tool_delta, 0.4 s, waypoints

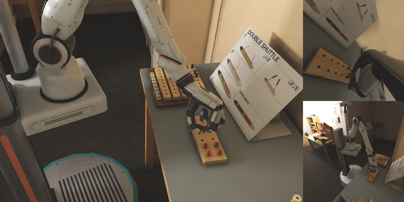R 207 757 702, -2 89 -45, 98 -7 -19, 0, tips 24 52 154, 27 79 156, 9 64 89, -14 61 80, -31 59 72. Camera 834, 1 66 76, 100 -2 0

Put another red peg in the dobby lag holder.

R523498476494512503501t501511496i501490494m500500500r500501499l501500500
